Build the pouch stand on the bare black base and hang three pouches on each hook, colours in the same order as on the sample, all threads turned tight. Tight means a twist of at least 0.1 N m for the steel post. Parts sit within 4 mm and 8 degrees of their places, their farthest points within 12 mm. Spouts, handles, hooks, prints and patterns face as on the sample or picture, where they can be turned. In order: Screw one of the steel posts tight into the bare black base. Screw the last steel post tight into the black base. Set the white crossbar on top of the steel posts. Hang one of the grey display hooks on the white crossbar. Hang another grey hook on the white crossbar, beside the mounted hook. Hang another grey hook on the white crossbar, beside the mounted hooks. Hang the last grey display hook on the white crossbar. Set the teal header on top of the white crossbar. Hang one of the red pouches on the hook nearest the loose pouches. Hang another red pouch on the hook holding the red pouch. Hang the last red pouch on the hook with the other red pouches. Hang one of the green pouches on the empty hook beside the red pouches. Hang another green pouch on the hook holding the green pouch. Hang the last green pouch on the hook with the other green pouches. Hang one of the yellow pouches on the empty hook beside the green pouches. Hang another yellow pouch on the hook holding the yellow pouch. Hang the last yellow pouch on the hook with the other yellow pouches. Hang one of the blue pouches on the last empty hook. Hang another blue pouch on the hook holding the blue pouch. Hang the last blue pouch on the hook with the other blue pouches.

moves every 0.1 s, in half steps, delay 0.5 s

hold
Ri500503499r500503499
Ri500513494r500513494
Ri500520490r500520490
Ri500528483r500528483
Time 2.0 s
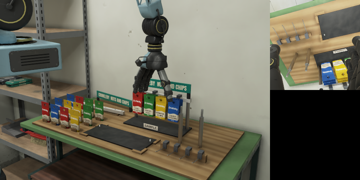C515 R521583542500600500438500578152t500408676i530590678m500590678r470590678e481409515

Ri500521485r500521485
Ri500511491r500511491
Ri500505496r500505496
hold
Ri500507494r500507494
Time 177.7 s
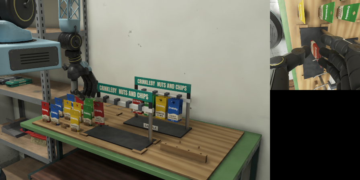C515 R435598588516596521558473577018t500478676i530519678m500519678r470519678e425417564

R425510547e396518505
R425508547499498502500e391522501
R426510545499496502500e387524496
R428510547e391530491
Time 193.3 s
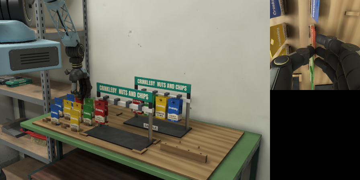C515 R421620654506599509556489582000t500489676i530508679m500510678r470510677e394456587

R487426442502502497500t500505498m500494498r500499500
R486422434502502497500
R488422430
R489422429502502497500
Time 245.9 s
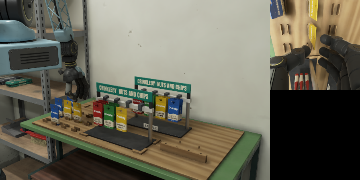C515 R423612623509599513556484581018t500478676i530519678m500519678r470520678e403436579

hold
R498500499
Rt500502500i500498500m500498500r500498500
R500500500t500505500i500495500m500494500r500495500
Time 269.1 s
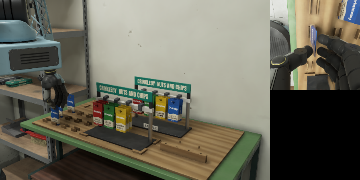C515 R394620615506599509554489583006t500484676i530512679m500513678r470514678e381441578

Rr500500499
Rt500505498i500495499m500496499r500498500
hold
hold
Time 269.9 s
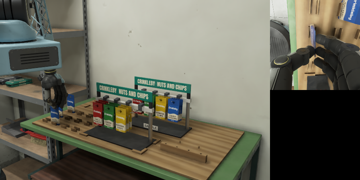C515 R394620615506599509554489583000t500488676i530507679m500510678r470508677e381441578

R533452472501500498500
R559470449
R575484433502502497500
R581486428504502498500
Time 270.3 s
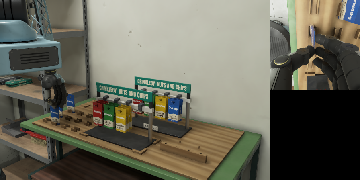C515 R395616615506599509554489583000t500488676i530507679m500510678r470507677e381438577

R581484425504502498500
R582484426502502497500m500495498
R582486426502504497500
R579488426504504498500
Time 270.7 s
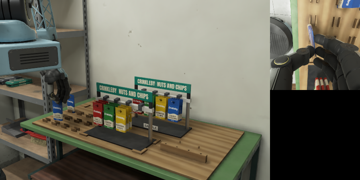C515 R405610605508599511555487583000t500489676i530506678m500510678r470507677e391429574

R582486426504502498500
R584488427
R584490430502502497500
R586492434504504498500
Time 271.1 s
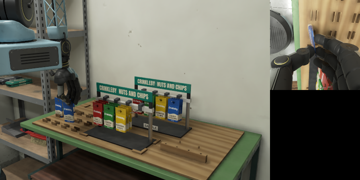C515 R423607589510599513556483581000t500489676i530506678m500510678r470507677e413424571

R589494433504502498500
R592496436504502498500
R591498437502502497500
R590498439502502497500e584502452
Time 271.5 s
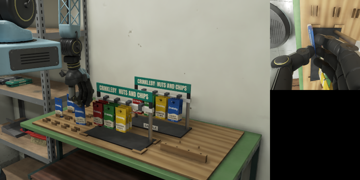C515 R441605574512598516556480580000t500489676i530506678m500510678r470507677e435421565

R592498440505504496500e583502446
R593498439505504496500
R594498437
R589498441502502497500
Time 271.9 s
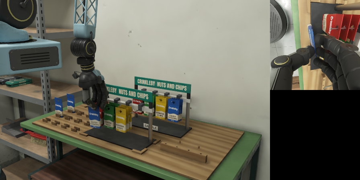C515 R463604558514597519557477578000t500489676i530506678m500510678r470507677e457421555

R579498448505502496500
R563498456
R537500475
hold
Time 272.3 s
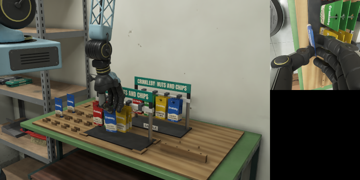C515 R483603545516596521558473577000t500489676i530506678m500510678r470507677e475422541

hold
hold
R510496514
R520494531
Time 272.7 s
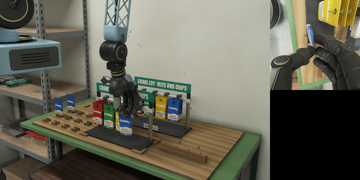C515 R494603538518596523559471576000t500489676i530506678m500510678r470507677e486422529

R520494534
R515498528i500500499m500494498
R514502522
R513506519
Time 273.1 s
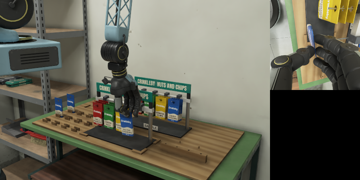C515 R494603539518596523559471576000t500489676i530506678m500510678r470507677e485422530

R515508520
R513508519
R513508516
R513510516
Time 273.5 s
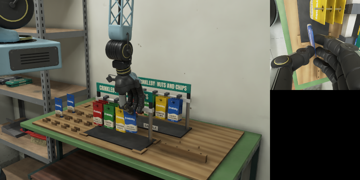C515 R498602545518596523559471576000t500489676i530506678m500510678r470507677e484421530

hold
R502502504
hold
Ri500500501
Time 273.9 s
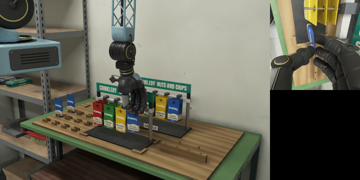C515 R501604549518596523559471576000t500489676i530506678m500510678r470507677e485423532

Rt500503499m500495498
Rt500501500i500499500m500498500
R501498498t500499500i500500499m500501500
R500496500r500501500
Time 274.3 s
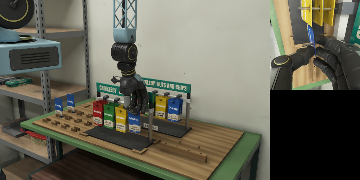C515 R502605551518596523559471576000t500489676i530506678m500510678r470507677e485424532

R500496500t500499500i500502500m500501500r500502500
Rt500499500i500502500m500501500
Rt500497500i500504500m500503500r500504500
Rt500493500i500508500m500506500r500507501
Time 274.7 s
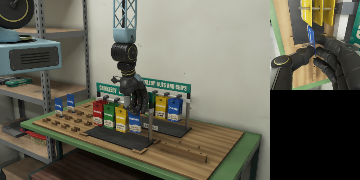C515 R502605551518596523559471576000t500488676i530506678m500511679r470507677e485424532

Ri500508500m500506499r500508500
Ri500506500m500504499r500506500
Rr500503500
Ri500502500
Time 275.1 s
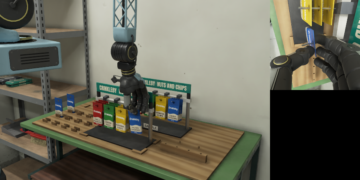C515 R502605551518596523559471576003t500486676i530509678m500512679r470509677e485423532

hold
R498496499
R496476492
R487458488t500498499i500502500m500501500r500502500
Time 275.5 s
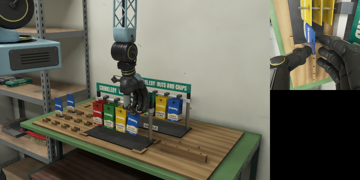C515 R502605551518596523559471576014t500480676i530516678m500518678r470517678e485423532

R457460494m500502500r500503500
R430474509t500498500
R417490534497500500500
R413500553
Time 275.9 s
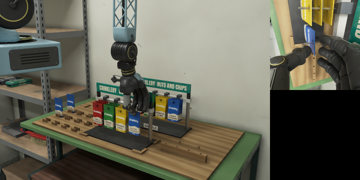C515 R502601550518596523559471576015t500480676i530518678m500518678r470517678e484421531

R413502561499498502500
R414502559499498502500
R415500557
R414502559497498500500
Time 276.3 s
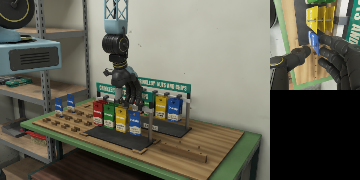C515 R487597554518596522559471576018t500478676i530519678m500520678r470520678e473415535

R413502561496498502500
R414502559
R415502560499498502500
R415502560
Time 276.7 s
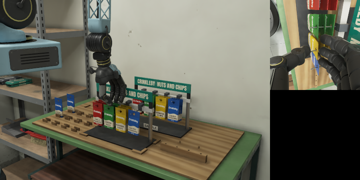C515 R471597565517596522558472576019t500478676i530519678m500520678r470520678e456415549

R418504564499500502500
R420506568499498502500
R424508569499498502500
R427508571499498502500
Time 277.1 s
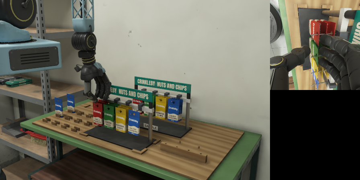C515 R452598578516597520558474578019t500478676i530519678m500520678r470520678e437416559

R431508576
R432510579499498502500
R434512578
R436512580499500502500
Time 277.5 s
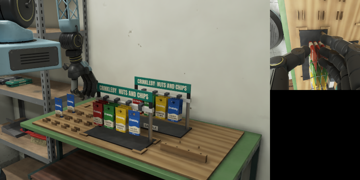C515 R435599593515597519557476578019t500478676i530519678m500520678r470520678e416418565

R434512578
R434512578499498502500
R434512578
R434512578500498500500
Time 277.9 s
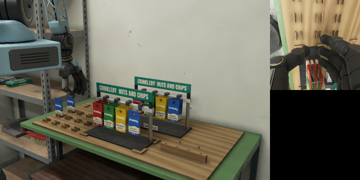C515 R420601610513597518557478579019t500478676i530519678m500520678r470520678e397423570

R434512578500498500500
R438516574499498502500
R453528555
R473538535
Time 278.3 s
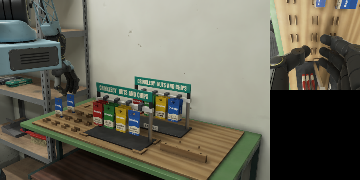C515 R406604627512598517557480580019t500478676i530519678m500520678r470520678e380431572

R490526515
R498508503
hold
hold
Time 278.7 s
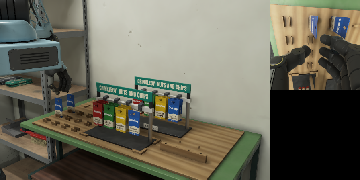C515 R393608642511598515556481581019t500478676i530519678m500520678r470520678e367442575

hold
hold
R502508504495500504500
R504516508487500508500
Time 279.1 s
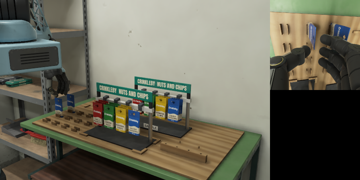C515 R391611644511598516556481581019t500478676i530519678m500520678r470520678e366445576

R509524509490500507500
R504526505494500505500
R500526500
R500526497
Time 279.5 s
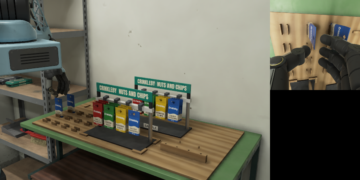C515 R391612644510598514556482581019t500478676i530519678m500520678r470520678e367446577

R500518500
hold
hold
R501498498t500502500i500499500m500499500r500499500
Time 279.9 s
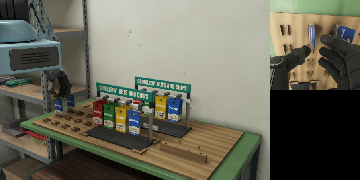C515 R392618646506599508557490582019t500478676i530519678m500520678r470520678e371451580

Rt500505500i500496500m500495500r500496500
hold
Rt500505500i500496500m500495500r500496500
Rt500505500i500496500m500495500r500496500
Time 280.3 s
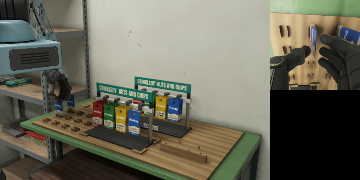C515 R392620646506599509557489582019t500478676i530519678m500520678r470520678e372453581

Rt500505500i500496500m500495500r500496500
Rt500505500i500496500m500495500r500496500
Rt500505500i500496500m500495500r500496500
Rt500505500i500495500m500496500r500496500
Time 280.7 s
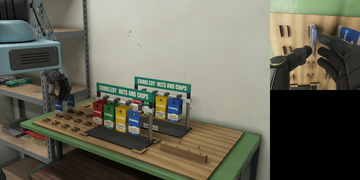C515 R392620646506599509557489582010t500482676i530516678m500515678r470516678e372453581

Rt500499500i500495500m500500499r500496500
Rt500502499i500500499m500498499r500501500
Rt500505497i500500499m500496498r500500499
Rt500507497r500500499
